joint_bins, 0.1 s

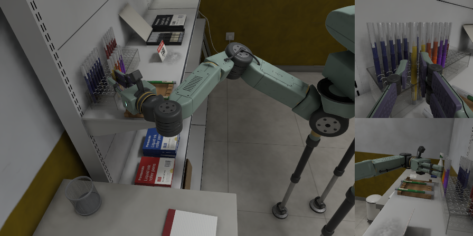R joints 38 115 -89 88 -156 108 89, 890 -130 313, 53 -85 0, -85 -53 -1, 17. Torso joints 590. Base. Camera 786 532 728, -8 -73 -68, -98 17 -7

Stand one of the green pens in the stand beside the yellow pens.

128 128 128 128 128 128 128 54 128 128 128 128
